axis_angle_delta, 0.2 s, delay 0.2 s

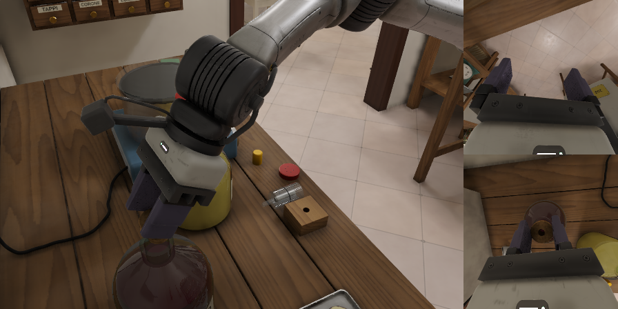R 738 -485 229, 52 -19 -83, -34 -94 0, 38. L 520 -3 348, 0 -4 -100, -79 -61 3, 94. Camera 918 -219 555, -61 -50 -61, -63 78 0

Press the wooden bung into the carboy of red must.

right position: 0.3 -0.2 -1.1; rotation: -0.76 -0.65 0.07 0.2; gripper: 2.6
left position: -0.1 0.0 0.0
